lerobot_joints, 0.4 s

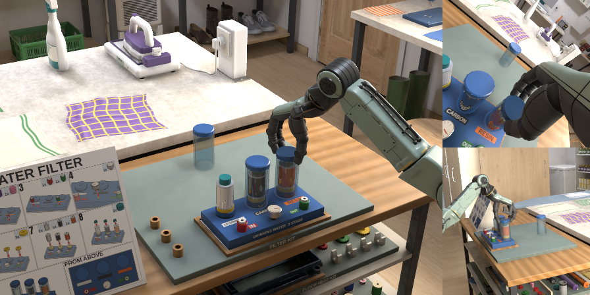R joints -24 -2 127 -12 -90 17, 496 158 171, 0 0 -100, 100 5 0, 49, tips 17 21 148, 31 88 150, 8 90 150, -13 51 68. Torso joints 789. Base. Camera -564 955 927, 75 -44 -49, -50 -87 0
{"j1.pos": -24.0, "j2.pos": -2.3, "j3.pos": 127.4, "j4.pos": -12.3, "j5.pos": -90.0, "j6.pos": 17.2, "grip.pos": 42, "thumb_x.pos": 17.1, "thumb_y.pos": 21.1, "thumb_z.pos": 148.5, "index_x.pos": 31.2, "index_y.pos": 88.3, "index_z.pos": 150.0, "middle_x.pos": 7.9, "middle_y.pos": 89.6, "middle_z.pos": 149.8, "ring_x.pos": -13.4, "ring_y.pos": 51.3, "ring_z.pos": 67.6, "t1.pos": 789.0, "forward.pos": 0.0, "left.pos": 0.0, "turn_left.pos": 0.0}

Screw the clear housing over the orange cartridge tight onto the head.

{"j1.pos": -31.0, "j2.pos": 0.0, "j3.pos": 125.0, "j4.pos": -27.1, "j5.pos": -97.2, "j6.pos": 38.0, "grip.pos": 29, "thumb_x.pos": 24.0, "thumb_y.pos": 53.4, "thumb_z.pos": 140.3, "index_x.pos": 28.9, "index_y.pos": 71.3, "index_z.pos": 146.8, "middle_x.pos": 8.0, "middle_y.pos": 74.0, "middle_z.pos": 145.3, "ring_x.pos": -13.4, "ring_y.pos": 50.5, "ring_z.pos": 68.1, "t1.pos": 789.2, "forward.pos": 0.0, "left.pos": 0.0, "turn_left.pos": 0.0}
